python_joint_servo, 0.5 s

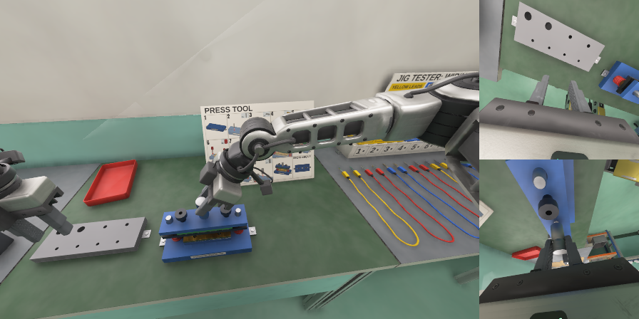R joints 99 28 -103 113 -81 44 -9, 366 54 156, -1 57 -82, -100 -2 0, 24. L joints 102 85 -98 124 93 -92 -131, 331 353 157, 0 0 -100, 19 -98 0, 39. Torso joints 342. Base. Camera 126 -9 477, 78 -8 -62, -10 -99 0
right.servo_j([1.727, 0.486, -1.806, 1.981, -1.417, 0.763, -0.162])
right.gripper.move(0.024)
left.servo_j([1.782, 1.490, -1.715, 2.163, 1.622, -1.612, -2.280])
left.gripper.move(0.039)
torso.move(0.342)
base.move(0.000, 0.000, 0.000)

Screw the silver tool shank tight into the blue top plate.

right.servo_j([1.714, 0.486, -1.816, 1.980, -1.433, 0.751, -0.162])
right.gripper.move(0.000)
